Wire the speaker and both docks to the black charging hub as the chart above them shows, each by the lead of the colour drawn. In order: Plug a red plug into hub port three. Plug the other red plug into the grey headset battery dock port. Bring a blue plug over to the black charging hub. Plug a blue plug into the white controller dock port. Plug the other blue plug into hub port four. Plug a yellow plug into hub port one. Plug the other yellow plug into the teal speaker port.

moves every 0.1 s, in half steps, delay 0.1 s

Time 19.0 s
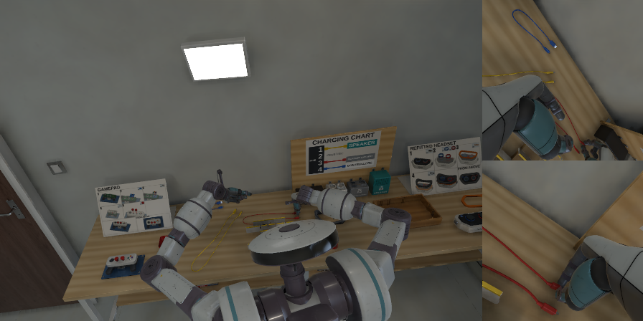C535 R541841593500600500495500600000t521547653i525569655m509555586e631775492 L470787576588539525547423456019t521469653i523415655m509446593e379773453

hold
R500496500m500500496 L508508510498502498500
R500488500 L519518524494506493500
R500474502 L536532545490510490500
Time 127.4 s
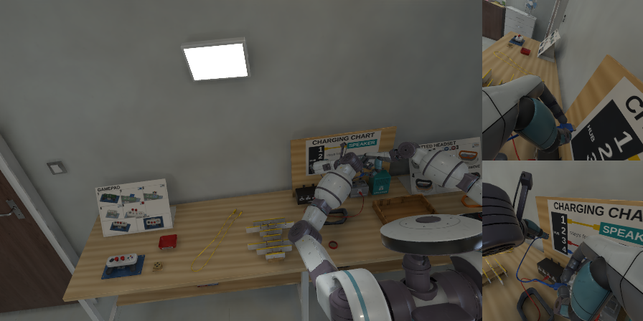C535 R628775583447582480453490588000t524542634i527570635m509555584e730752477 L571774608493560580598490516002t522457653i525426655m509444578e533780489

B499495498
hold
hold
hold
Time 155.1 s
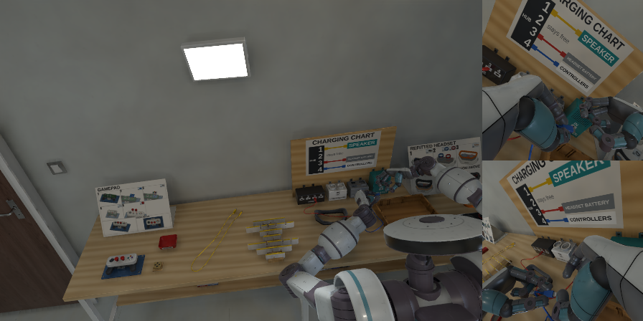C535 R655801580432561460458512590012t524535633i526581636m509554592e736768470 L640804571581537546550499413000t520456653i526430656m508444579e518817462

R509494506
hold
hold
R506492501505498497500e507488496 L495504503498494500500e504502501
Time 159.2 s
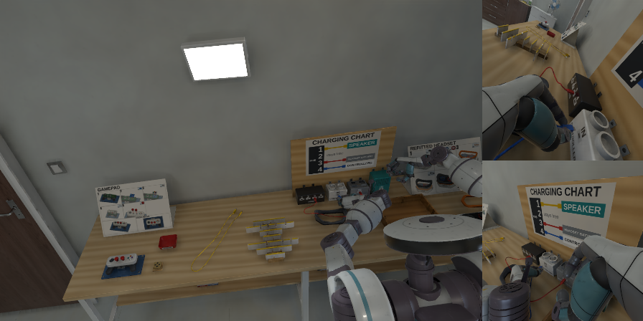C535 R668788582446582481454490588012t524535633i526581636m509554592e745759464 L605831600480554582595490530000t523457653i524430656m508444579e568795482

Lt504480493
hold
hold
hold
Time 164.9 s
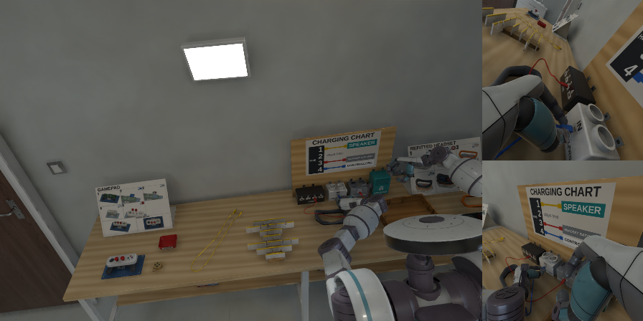C535 R668788582446582481454490588012t524535633i526581636m509554592e745759463 L605834603488547587597487520000t520456652i525429655m508444579e564801479

hold
L498498500
hold
L498498502
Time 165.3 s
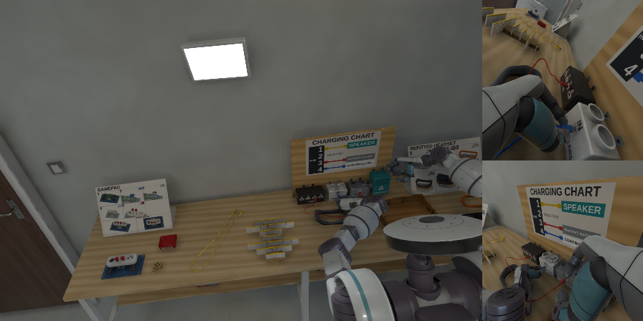C535 R668788582446582481454490588012t524535633i526581636m509554592e745759463 L605834603488547588597487520000t520456653i525430655m508444579e564801479

L499498504
L499498506
L499500506500498498500
L500500510501498496500e516502497
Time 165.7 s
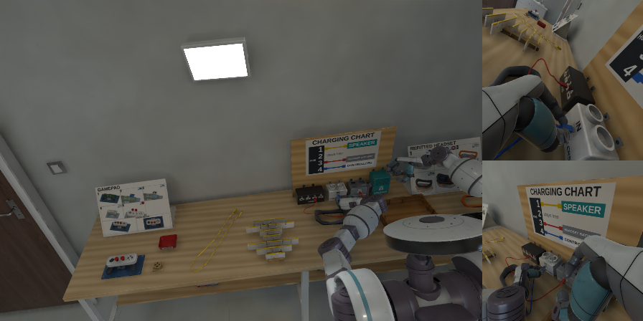C535 R668788582446582481454490588012t524535633i526581636m509554592e745759463 L605834604488547587597487520000t520456653i525430655m508444579e565800479

L501500512501498494500e517506494
L501502512501498496500
hold
Lt504481494
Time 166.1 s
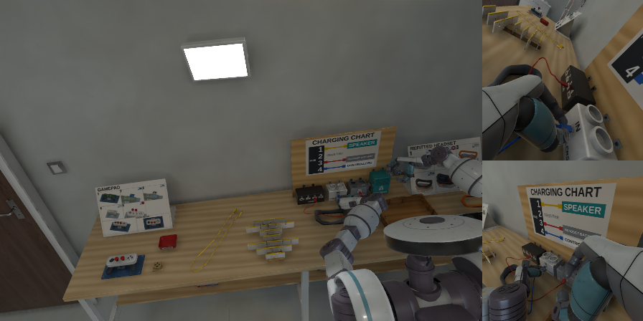C535 R668788582446582481454490588012t524535633i526581636m509554592e745759463 L605833604488547587596484522000t519455652i525429655m508444579e567802478

L500502510
hold
L501502504500502502500
L502502500499502504500e492496502
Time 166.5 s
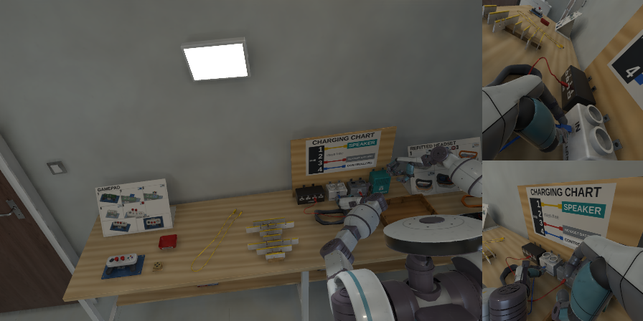C535 R668788582446582481454490588012t524535633i526581636m509554592e745759464 L605833604488547587596483522000t517455652i525429655m508444579e567801478

L500504498499502504500e489494506
L499504496499502504500e487496505
Le492498502
L500500498500502502500
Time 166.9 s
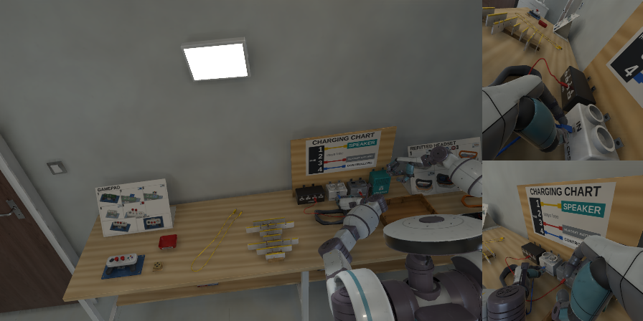C535 R668788582446582481454490588012t524535633i526581636m509554592e745759464 L605834604488547587597487521000t518456652i525429655m508444579e565801479

L500498500
hold
hold
L500498502499492496500e525502495
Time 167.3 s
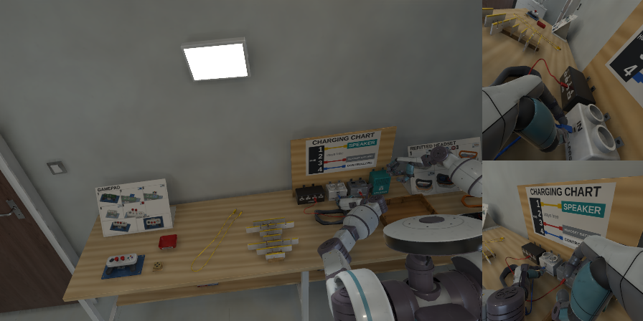C535 R668788582446582481454490588012t524535633i526581636m509554592e745759463 L605834604488547588597487520000t518456652i525429655m508444579e564801479

L502496502500486492500e547504488
L504500501501488494500
L500502502
L499500504
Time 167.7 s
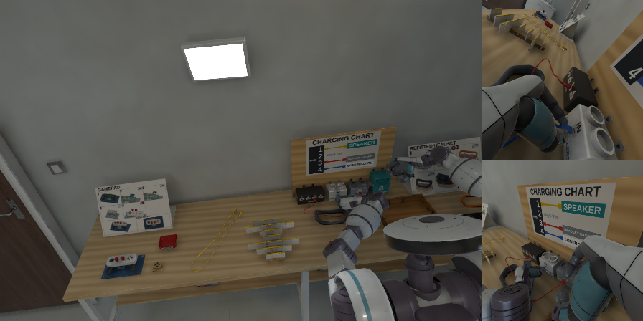C535 R668788582446582481454490588012t524535633i526581636m509554592e745759463 L605834604484548586595483527000t518456652i525429655m508444579e571801478

L497500507
L500500508
L500500508
hold
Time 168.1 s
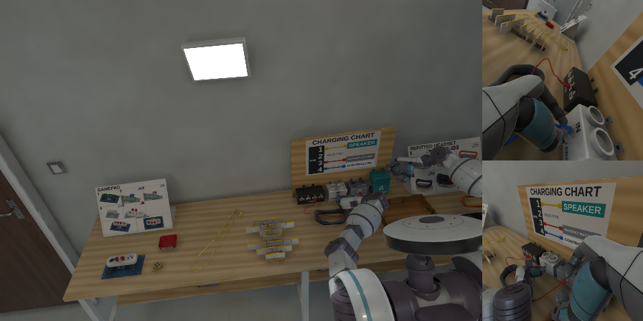C535 R668788582446582481454490588012t524535633i526581636m509554592e745759463 L605834605483547586595483527000t517455652i525429655m508444579e572800478

hold
hold
L500502508500500498500e510502498
L500500510e515502495
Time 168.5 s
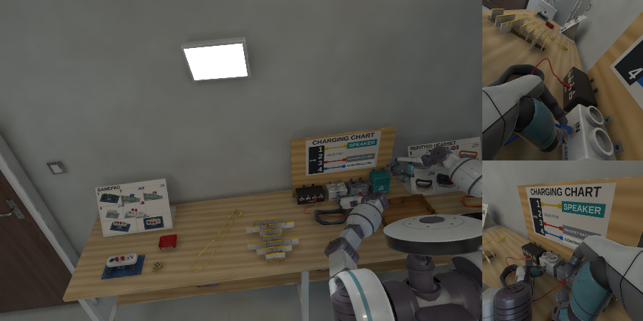C535 R668788582446582481454490588012t524535633i526581636m509554592e745759463 L605833605483548586595483527000t517455652i525429655m508444579e572800478

L502500510501498496500e516498497
L501500512e515494501
L501502514
L499502516
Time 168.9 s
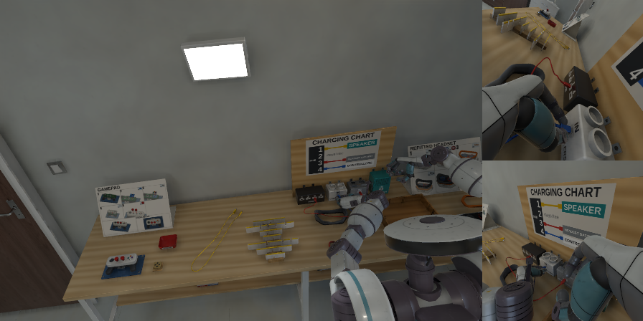C535 R668788582446582481454490588012t524535633i526581636m509554592e745759463 L605833605483548586594481529000t516455652i525429655m508444579e574801477

hold
hold
hold
L501502512502500498500
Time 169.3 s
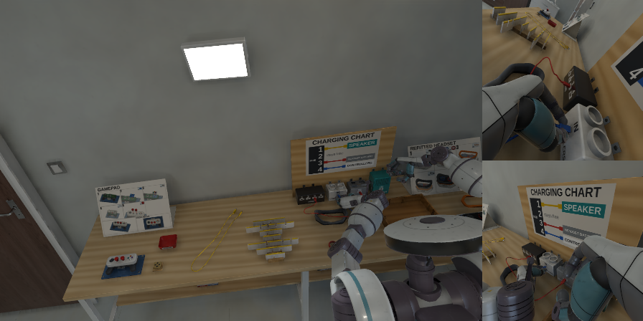C535 R668787582446582481454490588012t524535633i526581636m509554592e745759463 L605833605483548586594481529000t516454652i525429655m508444579e575800477

L501500512501500496500e512498499
L501500514501498496500e518498496
L501500514501498496500e516496499
hold
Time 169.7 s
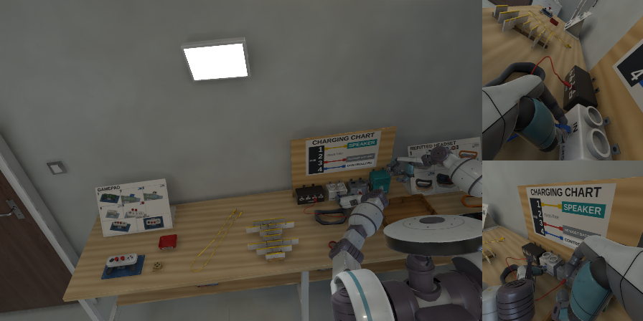C535 R668788582446582481454490588012t524535633i526581636m509554592e745759463 L605833606483548586593478530000t516454652i525429655m508444579e576801476

hold
hold
L501504514
L499504516
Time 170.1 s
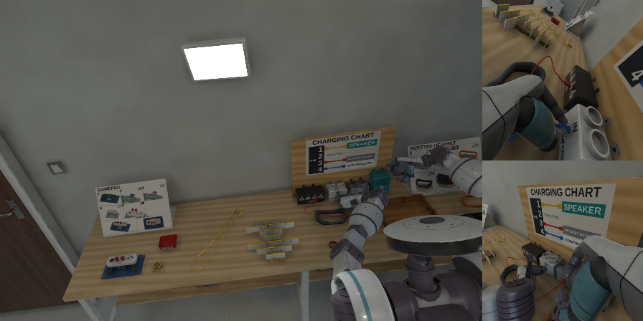C535 R668787582446582481454490588012t524535633i526581636m509554592e745759464 L605833606483548586593478530000t516454652i525429655m508444579e577801476

hold
L499504516
L499504516
hold
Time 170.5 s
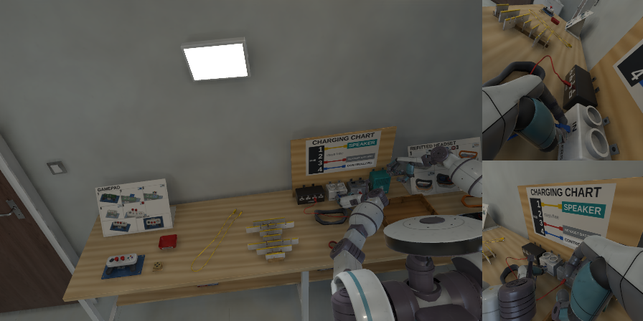C535 R668787582446582481454490588012t524535633i526581636m509554592e745759463 L605833606483548586593478530000t515454652i525428655m508444579e578801476

hold
hold
L499500506500502502500
L500500500501504504500
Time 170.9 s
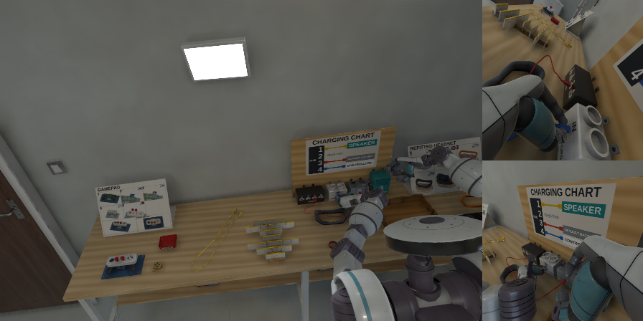C535 R668787582446582481454490588012t524535633i526581636m509554592e745759464 L605833606483548586593478530000t515454652i525428655m508444579e578801476

L501502496499504506500e484504501
L501502494499504506500
L501500494
hold
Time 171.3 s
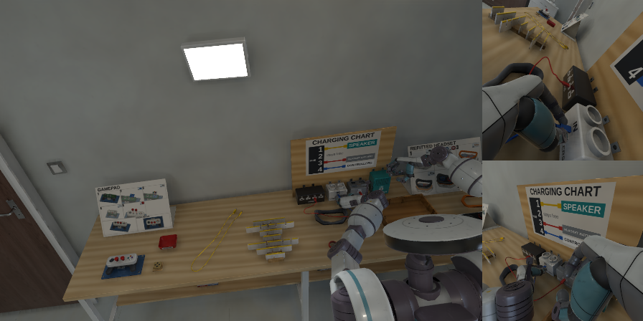C535 R668788583446582481454490588012t524535633i526581636m509554592e745759464 L605833606484548586594482528000t517455652i525429655m508444579e575802477

hold
Lt506484495i502519493m500501501e493494506
L501498496t506493498i501509497m500502506
L501492494t504503500i499497499m500501510e487496507
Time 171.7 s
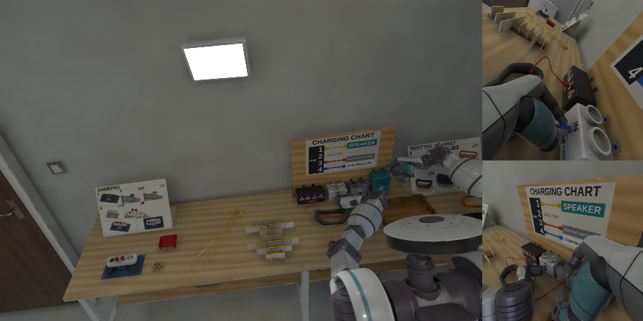C535 R668788582446582481454490588012t524535633i526581636m509554592e745759464 L605833606484547587594482528000t517455652i524429655m509444579e574801477

L501484485t504507501i499493500m500501511e479500507
L501468477t504506501i499492500e467500507
L502458469m500501504e457496509
L500452463498502500500t501502500i500498500m500500502e446492514
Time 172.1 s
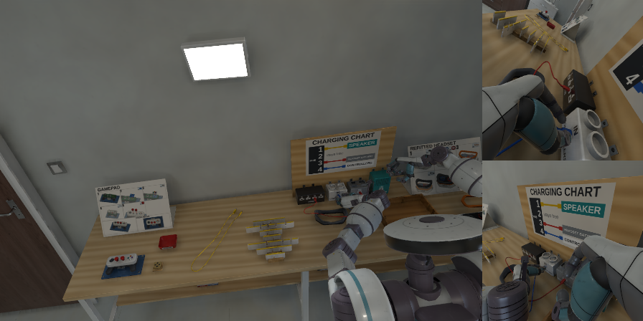C535 R668788582446582481454490588012t524535633i526581636m509554592e745759463 L605827601484547587594482527008t522462654i523421655m509446592e567801478

L502452459498506500500t499500500e448504505
L504468462497516503500i500501500e445522493
L507488466497526505500e444538479
L507502468497532507500e443548471
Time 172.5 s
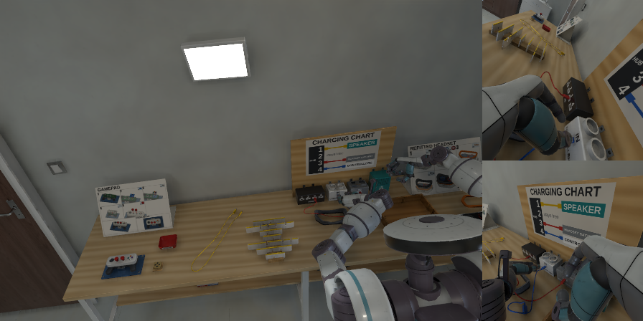C535 R668788582446582481454490588012t524535633i526581636m509554592e745759464 L607820594491549587597483520009t521462654i523421655m509446593e558802479

L508504472497536507500e437540472
L506506472497536507500
L506506472497536507500
L508508472497536507500
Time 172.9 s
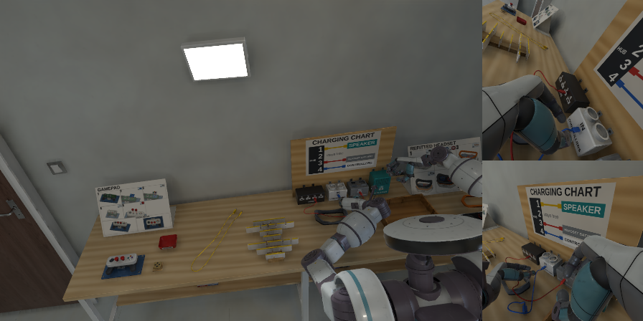C535 R668788582446582481454490588012t524535633i526581636m509554592e745759463 L609821587511550586599489494008t521462654i523422655m509446593e545811473

L508506472497536507500e429508484
L508506472497536507500e428502487
L508506472497538507500e430498486
L509506474497538507500e434498485
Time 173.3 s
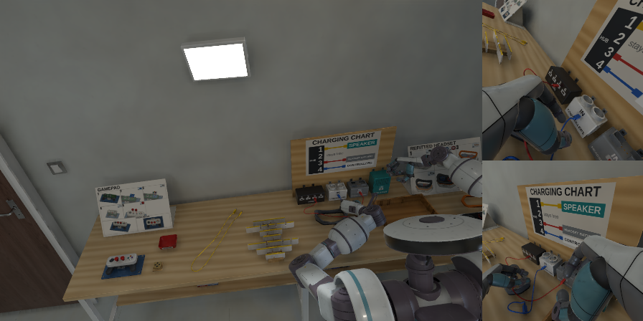C535 R668788582446582481454490588012t524535633i526581636m509554592e745759463 L612822581530553579595494469008t521462654i523422655m509446593e531813470

L509506474495536507500e436494487
L509506474495536505500e438490487
L509504476497538505500e438486489
L509506474497538505500e440484488
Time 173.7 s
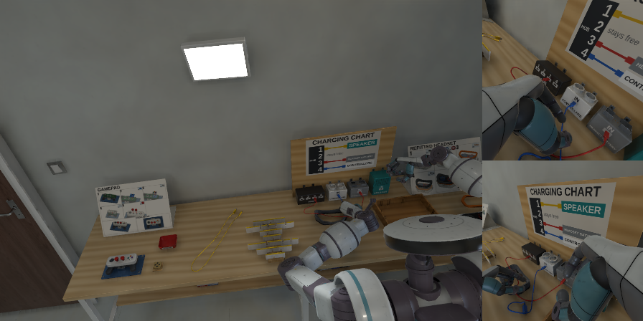C535 R668788582446582481454490588012t524535633i526581636m509554592e745759463 L615824575546557568583497445008t521462654i523422655m509446593e517811467

L509506474495536507500e443480492
L509502476495536507500e445476493
L509504476495538505500e447474493
L509504476497538505500e450472494
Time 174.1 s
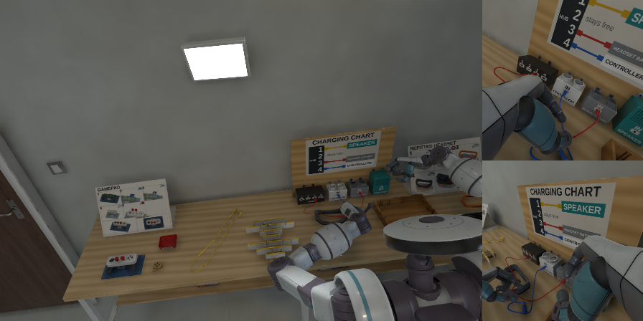C535 R668788582446582481454490588012t524535633i526581636m509554592e745759463 L618825568559562552566500425008t521462654i523422655m509446593e506808465

L510504478497538505500e453468500
L509506476495536507500e458464503
L510504478495536507500e462460504
L512502477495538505500e465456507
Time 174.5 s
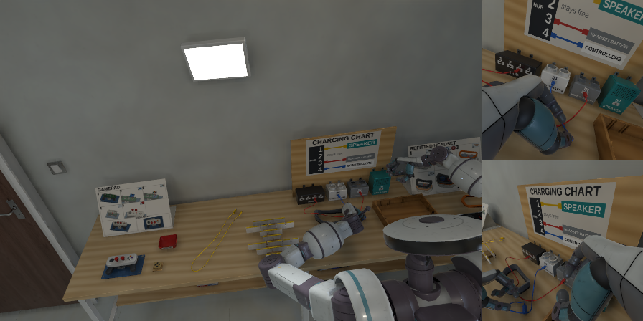C535 R668788582446582481454490588012t524535633i526581636m509554592e745759463 L621826562567566534544501410008t521462654i523422655m509446593e497801464

L512504477495536505500e469456509
L508504482497530505500e478462511
L504502489498522502500e484468510
L501502496e491482506
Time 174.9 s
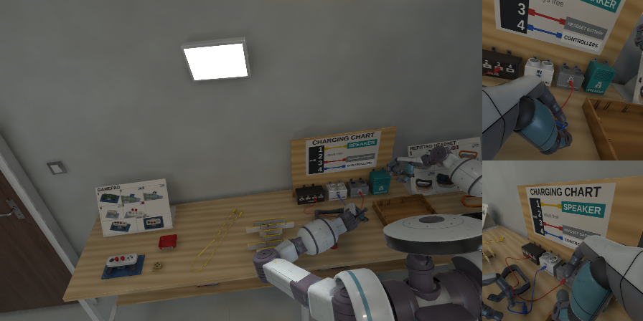C535 R668788582446582481454490588012t524535633i526581636m509554592e745759463 L624827556570569516522500402008t521462654i523422655m509446593e491793466

L500498502498504500500e498492502
L500500500e500498502
Le500498500
hold
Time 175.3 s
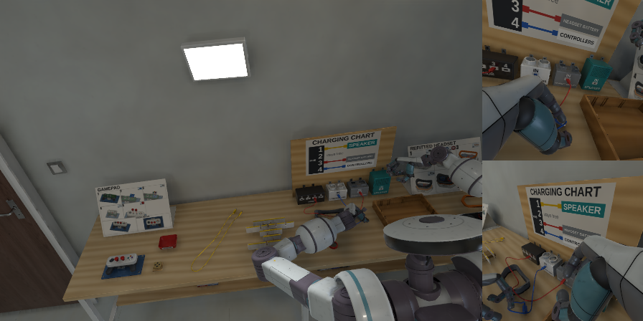C535 R668788582446582481454490588012t524535633i526581636m509554592e745759464 L624827556571570513518499402008t521462654i523422655m509446593e490791467

hold
hold
Rt500497505i498505506
Rt500484516i496520517
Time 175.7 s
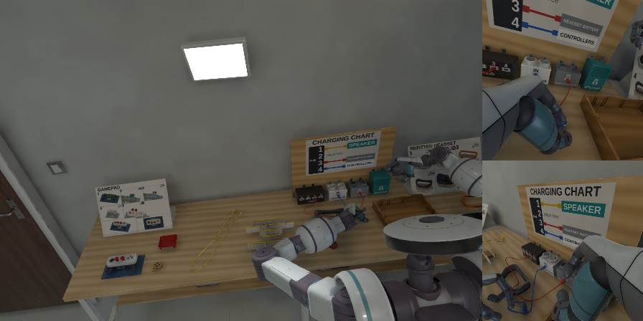C535 R668788582446582481454490588012t524535633i526581636m509554592e745759463 L624827556571570513518499402008t521462654i523422655m509446593e490791466

Rt499467520i495537518
Rt501459513i498537510
Rt499468504i500527500
Rt498483498
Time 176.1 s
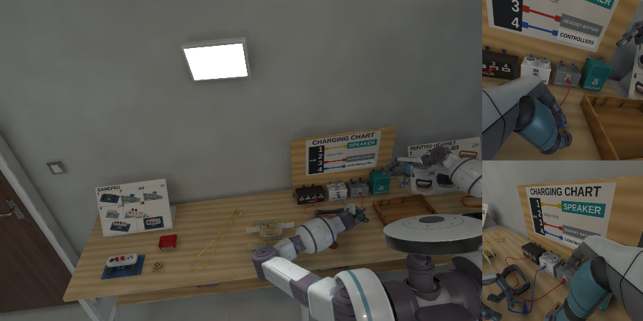C535 R668788582446582481454490588070t524497654i521622655m509554592e745759463 L624827556571570513518499402008t521462654i523422655m509446593e490791466

Rt497494498
Rt498498499
R498502500t499505501i500499500 L498498500t500501500i500499500
R491508496499506496500t500509501i500495501 L487490499495496497500t500504500i499496500
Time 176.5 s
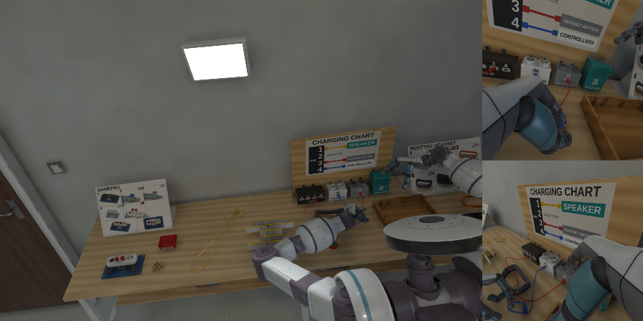C535 R668788582446582481454490588084t522487652i522629653m509554592e745759463 L624827556571570513518499402008t521462654i523422655m509446593e490791466

R480518492498514490500t500512501i500492501 L473480498490490492500t500508500i499492500
R467528487497522484500t500512500i500491501 L456466495483484487500
R457538482498530480500t499511500i499490501 L443456492479480486500e459478482
R453542481498532480500t500511500i500490500 L437452493476478485500e455472483
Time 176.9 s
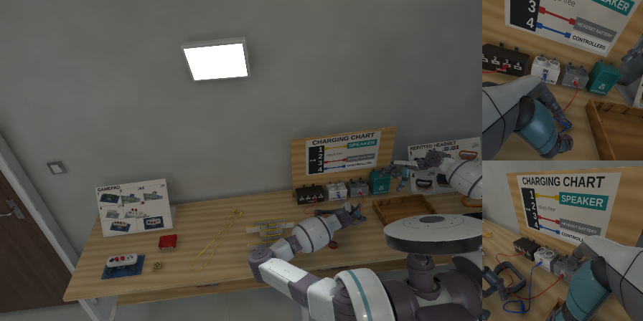C535 R663793581451586486464495593065t522501653i522619654m509554592e746757462 L617821555574566513526489404019t521469654i523415655m509446593e486790464

R452542484498532480500t500511500i500489500 L437452493474478483500e457474480
R454546485497532478500t500511500i500490500 L439454492474480483500e459476478
R454542485497532478500t500511500i500490500 L440452494476480485500e459472480
R452544484497532478500t500511500i500489500 L439452492476478485500e461472480
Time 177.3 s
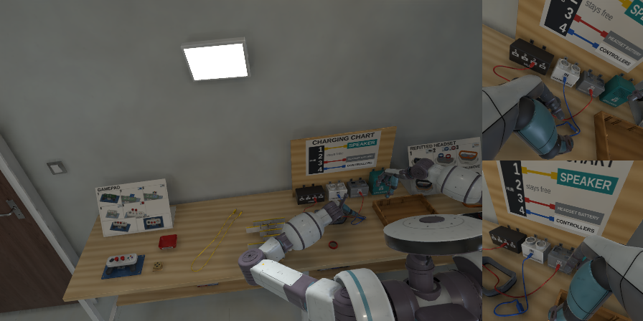C535 R654803577462593494487501599045t521515653i521606654m509554592e747753462 L604811553580558514539468413020t521470653i523414655m509446593e476785459

R452542484497532478500t500509500i500489500 L437450493474478483500
R452542486497532478500t500508500i500489500 L437452493474480483500
R452546486497532478500t500508500i501489500 L439452492474480485500
R452546486497532476500t500508500i501489500 L439452492476480485500
